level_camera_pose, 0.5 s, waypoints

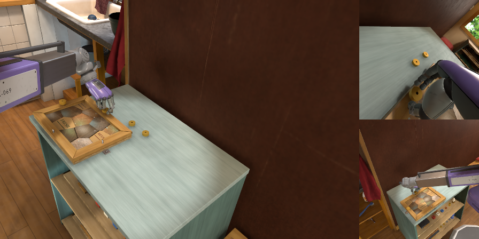R -248 668 959, -1 100 0, 86 1 -50, 34, tips 15 23 122, 23 72 123, 6 71 123, -8 30 70, -17 31 61. Base. Camera 719, 6 58 81, 100 -10 0
R438667490499600500586501450034t500500500i500500500m500500500r500500500l500500500 B500500500

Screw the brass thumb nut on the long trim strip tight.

R438667490500600500576500565034i501500500r499502506l499501505
